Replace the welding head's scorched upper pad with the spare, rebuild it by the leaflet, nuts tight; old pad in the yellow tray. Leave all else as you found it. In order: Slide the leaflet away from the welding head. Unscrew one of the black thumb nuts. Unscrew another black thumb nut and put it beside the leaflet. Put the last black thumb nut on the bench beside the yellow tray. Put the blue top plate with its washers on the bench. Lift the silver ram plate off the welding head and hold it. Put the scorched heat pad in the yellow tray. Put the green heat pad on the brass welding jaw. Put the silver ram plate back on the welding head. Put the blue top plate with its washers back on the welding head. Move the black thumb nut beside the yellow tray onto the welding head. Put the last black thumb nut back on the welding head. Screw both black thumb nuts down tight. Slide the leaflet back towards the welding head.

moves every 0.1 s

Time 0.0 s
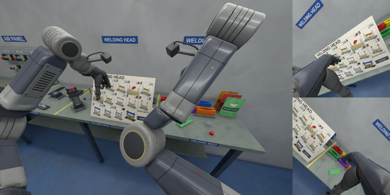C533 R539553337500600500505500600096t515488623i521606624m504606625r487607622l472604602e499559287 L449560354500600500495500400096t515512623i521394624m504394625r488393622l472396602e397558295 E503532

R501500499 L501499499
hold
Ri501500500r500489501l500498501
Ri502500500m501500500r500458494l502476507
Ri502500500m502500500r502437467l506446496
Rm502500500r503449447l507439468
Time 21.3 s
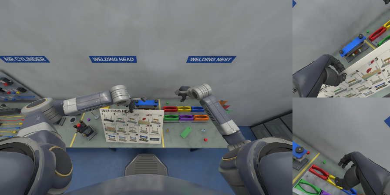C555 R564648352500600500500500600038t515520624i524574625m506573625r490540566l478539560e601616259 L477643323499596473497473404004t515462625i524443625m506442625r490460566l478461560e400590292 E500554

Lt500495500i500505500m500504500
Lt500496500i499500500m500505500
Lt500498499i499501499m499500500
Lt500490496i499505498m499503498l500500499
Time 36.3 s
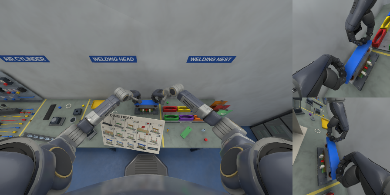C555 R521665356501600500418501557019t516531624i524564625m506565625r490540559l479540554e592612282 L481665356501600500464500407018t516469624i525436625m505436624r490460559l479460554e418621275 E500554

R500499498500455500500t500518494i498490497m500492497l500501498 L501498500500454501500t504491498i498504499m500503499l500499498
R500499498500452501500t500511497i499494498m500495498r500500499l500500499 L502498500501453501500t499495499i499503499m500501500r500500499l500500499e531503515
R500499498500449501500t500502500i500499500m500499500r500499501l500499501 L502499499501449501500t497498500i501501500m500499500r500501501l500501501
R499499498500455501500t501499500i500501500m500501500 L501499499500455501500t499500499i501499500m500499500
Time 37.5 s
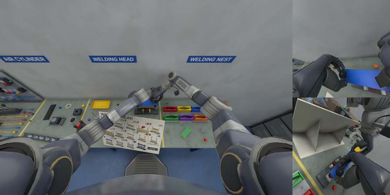C555 R521665356500600500406500466028t516525624i524567625m506567625r490540561l479539555e578600301 L482665356500600500555500416029t516476624i524432625m506432625r490460561l479462556e436623282 E500554

Rt499500500r500501504 Lt499500500r500500504l500500502
Rl501499502 Lm500499500r500500502l500500502
Rl500500502 Lr500500502
R500499499500502500500r500500502 L500500499500501500500
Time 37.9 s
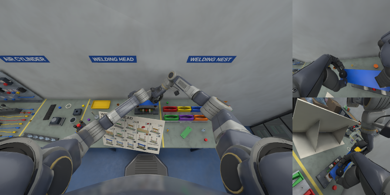C555 R521665356500600500406500466029t515525624i524568625m506569625r490541565l479539558e578600301 L482665356500600500555500416029t515475624i523431625m506431625r490460565l479462558e436623282 E500554

R500500499500519499500 L500500499500519500500l500499501e485502493
R500500498500540499500e531517471 L499500499500541500500
R500499497501549500500 L499499498500549500500
R499498497501548501500e518523464 L500498497500548500500e470497486
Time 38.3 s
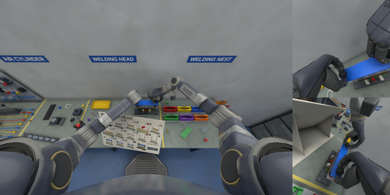C555 R521665355501600500401501515029t515525624i524568625m506569625r490541566l478539559e588606290 L481665356500600499509499400029t515475624i523431625m506431625r490460566l478461559e426624275 E500554

R499499499500546501500e506524468 L500499498500546500500
R499499500500545500500 L499499500500545499500
R499500500500544500500 L499500501500544499500
R499500500500544500500 L499500500500544499500
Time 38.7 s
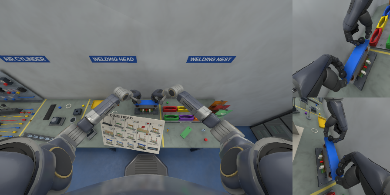C555 R521665356500600500433500574029t515525624i524568625m506569625r490541566l478539559e589616278 L482665356499600500444499417029t515475624i523431625m506431625r490460566l478461559e414618277 E500554

R500499500500544500500 L499499499500544500500
R500499499500544500500 L499499499500544500500
R501500499500545499500 L500498500500545499500
R501501499500547499500t500504500i500497500m500496500e470506512 L501498500500546499500t500497500i500503500m500503500
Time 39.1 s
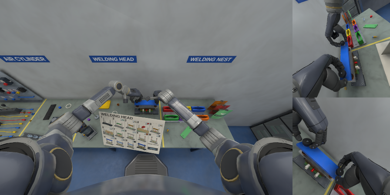C555 R520665356499600500494500600029t515525624i524568625m506569625r490541566l478539559e578625273 L481666356499600500404499471029t515475624i523431625m506431625r490460566l478461559e413609288 E500554

R501501499500550499500t500505500i500496500m500495500 L501499499500550500500t500496500i500504500m500504500
R501500499500546499500t500505500 L501499499500546499500i500504500m500504500
R501500499500509499500i499500500m500499499e494497508 L501498499500508499500t500497500i500499500m500499500e507493508
R500500498499468499500t502509497i499498499m500497498r500500498l501500498 L500499498500467500500i500501500m500501500
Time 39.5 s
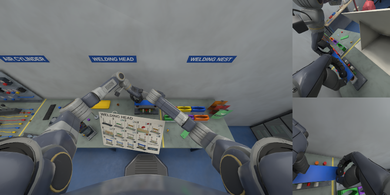C555 R520665355499600501542500591023t514527625i524565625m506565625r490541566l478539559e569624278 L481665356500600500402500519024t516473624i524434625m506434625r490460566l478461559e420602297 E500554

R501499497500452499500t502516495i499495498m500494497r500500497 L500499496500452500500t500491498i499505499m500503499r500500498l501500498
R501499497500450500500t501516495l501500497e531496488 L501498497501451500500t501487496i499509498m500507498r500500497e484525464
R501499499500452500500i499493498m500491497r500500497 L501499500501453500500t502485496m500508497l501500497
R501499500500454500500t499513496i499492498r499500497l500500498 L501499501500455500500t502487496m500509497r500500497
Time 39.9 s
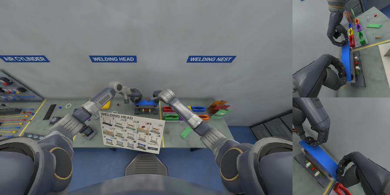C555 R521665356500600500471500596020t516530624i524565625m506566625r491541563l479539556e581623273 L481665356499600500414499449021t515470624i524435625m506434625r490460563l479461557e412612283 E500554

R500499499500455500500l500500498e528475517 L500498500500456500500t502485496i499508498m500510497r500500497l500500498
R500499499500456500500r500500497l500500498 L500498500501456500500r500500497l500500498e519523481
R501499499500456500500 L500498500501455500500r500500497l500499498
R501499499499456500500i499494499r500501497l500501498 L499498500500455500500t501484495l500499498
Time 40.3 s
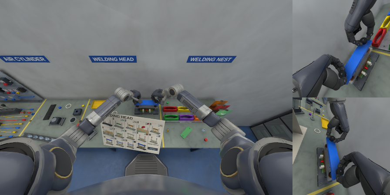C555 R521665356501600500418500557020t515530624i524564624m506565625r490540560l479539554e591613281 L482665356500600500464500407020t516471624i524436625m507435626r490460560l479460554e419622274 E500554

R501499499499455500500 L499499500500455500500i499506498r500499497l500499498e528510504
R500499499500452500500t500509498i499496499m500495498r500500499l500500499 L499499500500452501500t501490498i499504499m499505498r500500499
R500500499500448500500t500501500i500499500m500499500r500499501l500499501 L499499500500448501500t500498500i500501500m500501500r500500501l500501501
R500499499499463501500t500499500i500501500m500501500 L499498499501463501500t500501500i500499500m500499500l500500501
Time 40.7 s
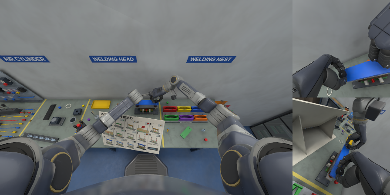C555 R521665356501600501401501488021t516529624i524565625m506566625r490541558l478540553e583604296 L482665356500600499536499407021t516471624i524436625m506434626r491460558l478460553e432625279 E500554

R500499499499505501500t500498500i500502500m500502500r500500501 L499499499501505500500t500502500i500498500m500497500l500500501e494499499
R500500498500539499500 L498499499500540500500t500502500i500497500
R499499496500549499500 L499499497500550500500m500498500
R499498497501549500500i500499499e511525464 L500499497501549500500e469493491
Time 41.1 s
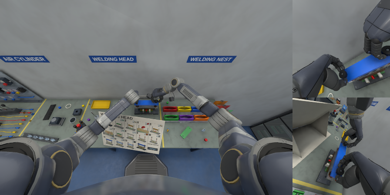C555 R521665356501600500403501524025t516527624i524567625m506568625r490540559l478539554e589609288 L481665356500600499500499400027t516474625i524433626m506431626r490460559l478460554e426625274 E500554

R499499500501547501500 L500499499501547500500i500499500r500500502l500500501
R499499501500545501500i500499500 L499500500500546499500l500500503
R500500500500544500500 L499501500499545499500t500501500i499499500
R500499500500544500500 L499499500500545499500r500500502
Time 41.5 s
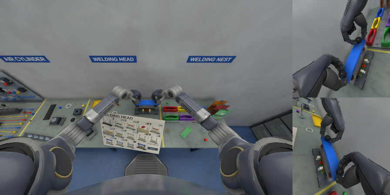C555 R521665356500600500441500581025t516527624i524566625m506568625r490540559l478539554e587619276 L481666356499600499436499423028t515474624i524432626m507431626r491460561l478460556e414617278 E500554

R500499499500544500500 L499498499500545499500l500500502
R500499499500546499500 L500498499500546499500r500500502
R501500499500548499500t499501500r500500505l501500504e471507509 L500498500500547499500t500498500i500502500m500503500r500500504l501501503
R501501499500550499500t499504500i500498500m500496500r500500507l501500506 L500499500500550499500t500497499m500502499l501501502
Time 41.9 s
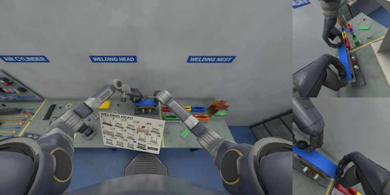C555 R521665356499600500506500600025t516527624i524566625m506568625r490540560l478539555e575626274 L481665356499600499402499482028t515475624i523432626m507432626r491460564l478460558e415608290 E500554

R501501500500551499500i500501500 L501499500500551499500t500492498i500504499m500504498r500500501l501501500
R501499499500521500500t500501500m500501500 L501499499501521499500t501487497i499507498m500506497r500500497l500500497
R500499498500478500500t502507498i499498500m500499499r500500499l500500499e515501491 L500499498501477500500t501484496i499508498m499508498e483510483
R501499497500455499500t502514496i499494499m500496498r500500497l500500497 L499499497500454500500r500500497l501500497
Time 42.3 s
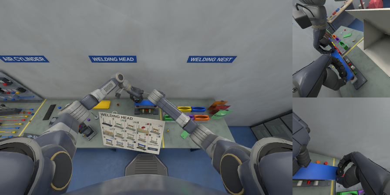C555 R520665355499600500531500595024t515527624i524566625m506566625r490540566l479539559e570625275 L481665356499600500400499507021t515471624i524434625m506435624r491460563l479461557e418604294 E500554

R501499497500450499500t502517495i499493498m500493498 L501499496500451500500i499508498m500507498r500500497l501499498e481525463
R501499499500451500500t500514496i499493498r500500497l501500497e530491495 L501500498500452500500t503486496i499509498m500508497l501499498e492527465
R501499500500453500500t499514496i499492498m500491497r500500497 L501500499500453500500r499500497l500500498
R501499499500453500500l501501498 L502499498501454500500t505486496r499500497l500500498
